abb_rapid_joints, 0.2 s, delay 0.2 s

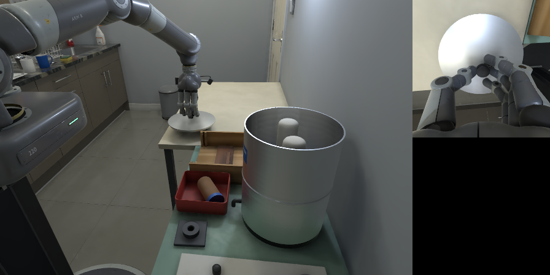R joints -75 72 -13 51 -7 74 139, 312 669 96, -1 -7 -100, -10 -99 7, 25, tips 0 -21 175, 30 13 176, 0 27 180, -30 15 176. Torso joints 836. Base. Camera 537 -372 547, -14 86 -49, 99 13 -4
MoveAbsJ [-75.5,72.0,-13.2,50.7,-7.3,73.5,139.5], vmax, fine, tool0;
g_MoveTo 25.0;
Set_thumb [0.0,-21.1,175.4];
Set_index [30.3,13.5,176.2];
Set_middle [0.0,27.3,179.9];
Set_ring [-30.3,14.6,176.0];
Set_torso [836.4];
Set_base [0.0,0.0,0.0];

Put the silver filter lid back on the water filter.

MoveAbsJ [-74.7,61.6,-14.3,59.8,-8.4,75.3,135.8], vmax, fine, tool0;
g_MoveTo 10.2;
Set_thumb [0.0,-18.0,174.0];
Set_index [30.3,15.9,176.5];
Set_middle [0.0,14.6,175.8];
Set_ring [-30.3,16.6,177.0];
Set_base [-0.1,0.0,0.0];
